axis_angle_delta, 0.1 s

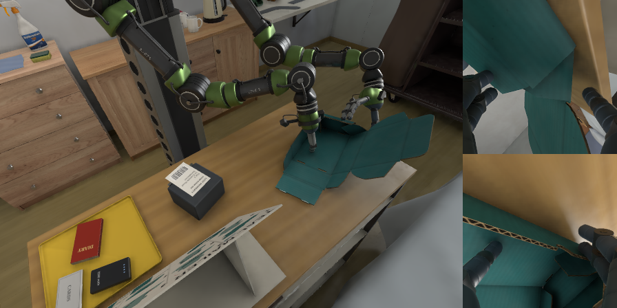R 593 106 857, -9 37 -92, -73 60 31, 92, tips 0 -55 146, 12 54 147, -12 55 147. L 712 228 882, 15 -89 -43, 65 42 -64, 105, tips 0 61 145, 12 -62 146, -12 -60 147. Base. Camera 867 -493 1430, -52 46 -72, 71 69 -8

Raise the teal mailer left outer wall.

right position: -0.5 0.0 -1.3; rotation: 0.34 0.92 -0.20 3.2; thumb: 0.0 0.0 0.1; index: 0.0 0.1 0.0; middle: 0.0 0.0 0.0
left position: -1.9 -1.2 0.4; rotation: 0.44 -0.83 -0.34 4.5; gripper: 10.5; thumb: 0.0 0.0 0.1; index: 0.0 0.2 0.1; middle: 0.0 -0.1 -0.1
base: 0.0 0.0 0.0
